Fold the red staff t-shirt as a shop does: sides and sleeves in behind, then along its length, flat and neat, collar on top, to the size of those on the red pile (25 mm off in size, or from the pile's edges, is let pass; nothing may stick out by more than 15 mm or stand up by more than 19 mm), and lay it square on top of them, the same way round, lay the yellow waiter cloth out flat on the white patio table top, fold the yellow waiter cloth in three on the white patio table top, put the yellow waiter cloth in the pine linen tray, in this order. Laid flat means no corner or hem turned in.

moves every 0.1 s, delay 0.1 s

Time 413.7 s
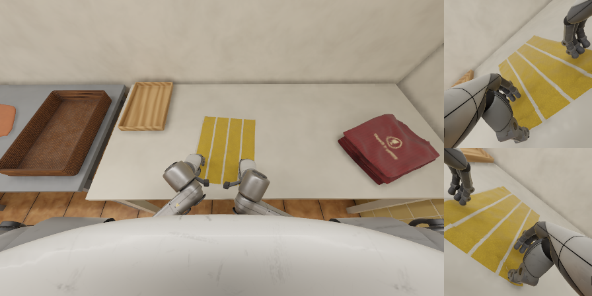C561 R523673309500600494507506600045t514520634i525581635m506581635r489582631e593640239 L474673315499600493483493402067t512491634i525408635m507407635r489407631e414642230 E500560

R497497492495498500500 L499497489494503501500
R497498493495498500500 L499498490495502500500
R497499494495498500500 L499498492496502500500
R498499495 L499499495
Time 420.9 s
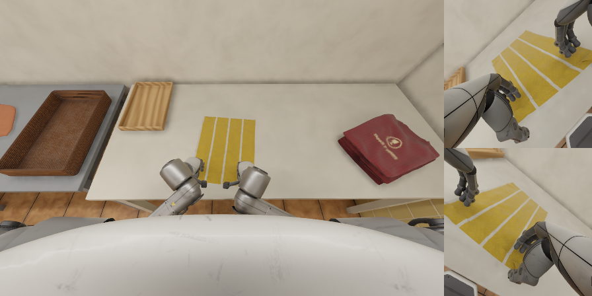C561 R522672305500599484502516599045t514520634i525581635m506581635r489582631e592641240 L473672309496599484479483404067t512491634i525408635m507407635r489407631e413642231 E500560

hold
hold
hold
hold
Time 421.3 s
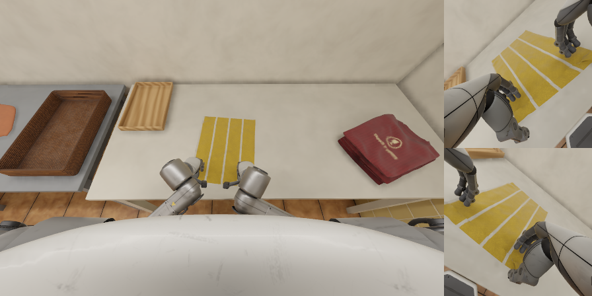C561 R522672305500599484502516599045t514520634i525581635m506581635r489582631e592641240 L473672309496599484479483404067t512491634i525408635m507407635r489407631e413642231 E500560

hold
hold
hold
hold
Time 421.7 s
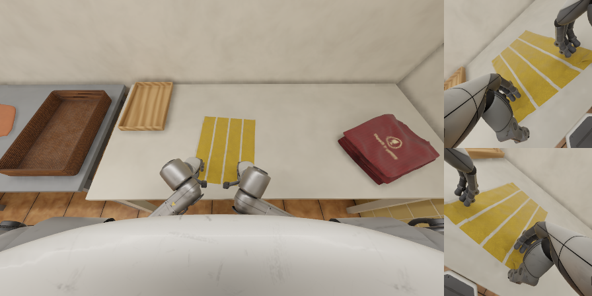C561 R522672305500599484502516599045t514520634i525581635m506581635r489582631e592641240 L473672309496599484479483404067t512491634i525408635m507407635r489407631e413642231 E500560

hold
hold
hold
hold
